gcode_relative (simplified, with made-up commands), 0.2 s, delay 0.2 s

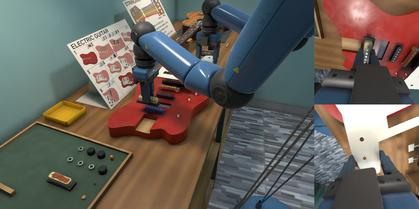R 547 -196 125, 0 0 -100, 98 18 0, 69. L 525 188 112, 0 1 -100, 37 -93 0, 19. Base. Camera 8 630 529, 61 -57 -55, -70 -71 -4

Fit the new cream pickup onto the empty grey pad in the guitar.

T1 G91 G1 X0.0 Y0.0 Z0.0 A0.0 B0.0 C0.0 S59.2
T2 G91 G1 X1.1 Y-11.6 Z-15.8 A0.0 B0.0 C0.0 S0.2
